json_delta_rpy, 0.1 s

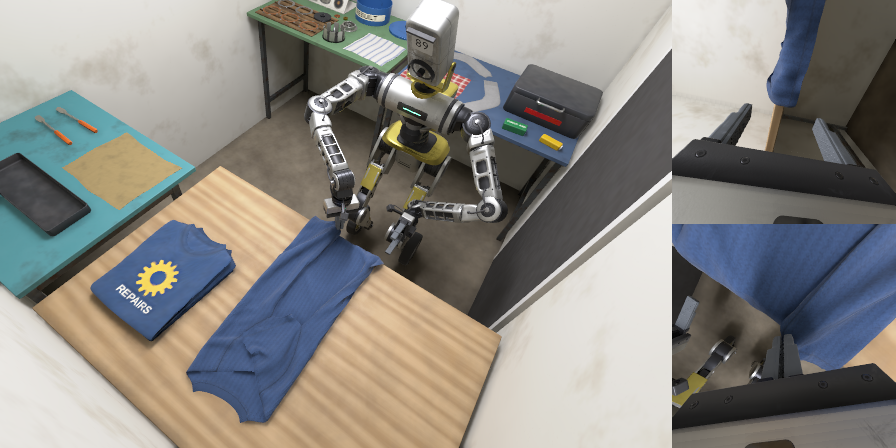R 537 -10 825, 7 8 -99, 77 -64 0, 3. L 454 170 765, 100 -1 0, 0 0 -100, 86. Base. Camera 1217 326 1841, -53 -28 -80, -55 83 8

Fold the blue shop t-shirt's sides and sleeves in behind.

{"right": {"position": {"x": -1.2, "y": 0.6, "z": -2.9}, "grip": 0.05}}
